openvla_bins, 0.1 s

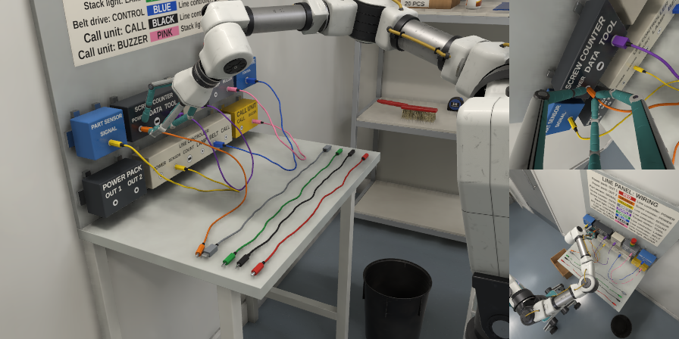R -232 -96 1155, -63 45 63, 58 81 0, 16, tips 0 -24 200, 8 6 197, -7 6 197. Base. Camera 584, -4 -91 -41

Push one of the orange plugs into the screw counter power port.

127 127 129 128 128 128 2 128 128 128 128 127 128 128 127 127 128 128 128
